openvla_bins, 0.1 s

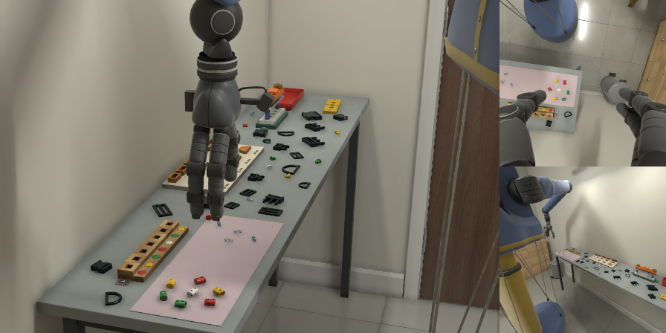R -48 32 1220, 0 94 35, -21 34 -92, 128, tips 0 -76 177, 15 74 178, -15 74 178. Base. Camera 722, 1 -94 -35

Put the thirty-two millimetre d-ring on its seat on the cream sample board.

113 139 141 127 149 135 189 128 130 128 128 124 128 128 124 128 128 128 128
